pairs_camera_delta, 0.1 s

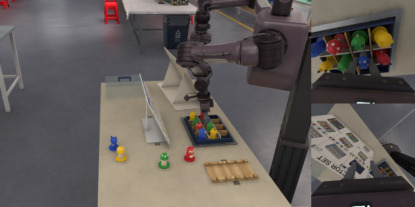R 256 -294 1740, -2 89 46, 88 23 -41, 43. L 270 86 1571, 18 89 43, 10 -45 89, 34. Base. Camera 840, 3 -89 -46

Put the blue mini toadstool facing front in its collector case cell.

R: position x=+0 y=+0 z=+0 | L: position x=+0 y=+1 z=+0 grip=+11 | base forward=+0 left=+0 turn_left=+0.0
